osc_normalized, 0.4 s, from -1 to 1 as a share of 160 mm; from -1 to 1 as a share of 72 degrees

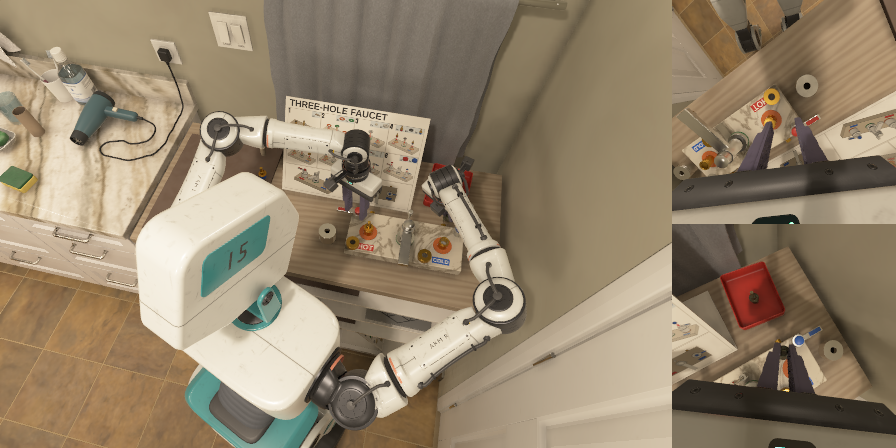R 616 -193 130, 36 -10 -93, -27 -96 0, 14. L 479 29 135, -2 -5 -100, 7 100 -5, 40. Base. Camera -54 -275 1115, 41 29 -86, 56 -83 -1

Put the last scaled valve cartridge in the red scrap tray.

[0.482, 0.255, -0.062, -0.004, -0.004, 0.243, 1.00, -0.115, 0.536, -0.060, -0.078, 0.057, 0.235, 0.38, 0.000, 0.000, 0.000]
